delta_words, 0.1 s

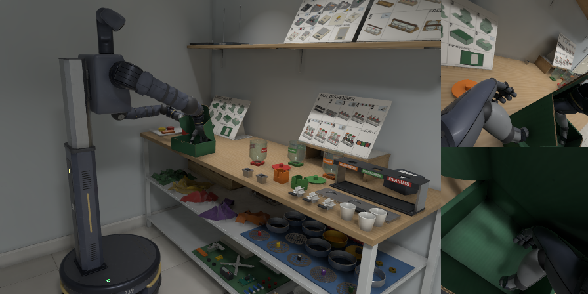R -141 537 1994, -32 88 -35, 58 47 66, 75, tips 15 2 124, 21 91 126, 4 93 125, -12 92 122, -28 94 108. L -194 439 2156, 42 47 -78, -88 -1 -48, 67, tips 15 -5 124, 21 -86 126, 4 -86 125, -13 -87 122, -28 -89 109. Base. Camera 1354, 1 26 97, 100 -2 0

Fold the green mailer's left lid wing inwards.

R down 14 near 4 tipnear 2 tipleft 1 open 13t500500500i502523494m500503500r500500500l500500500 L right 7 down 1 near 10 tipaway 0 open 2t502501501i500500500m500499500r500500500l500499500 B500500500
